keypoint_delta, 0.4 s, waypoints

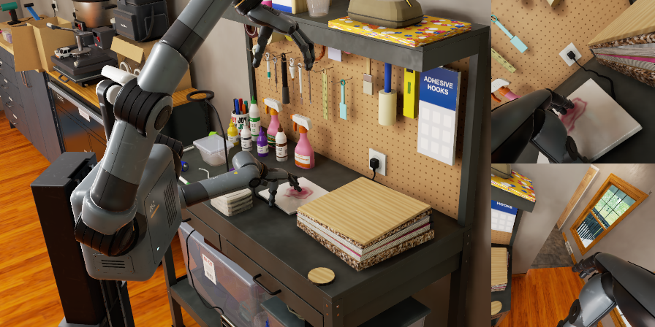R 48 412 1352, 0 100 0, 98 0 -19, 96, tips 17 -13 122, 29 106 123, 6 107 125, -18 107 121. L 47 1086 1953, 16 98 13, -82 21 -54, 96, tips 17 13 122, 29 -106 123, 6 -107 125, -18 -107 121. Camera 1115, -4 44 90, 100 8 0

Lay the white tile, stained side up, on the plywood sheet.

R500500501 L500508500t500500500m500500500
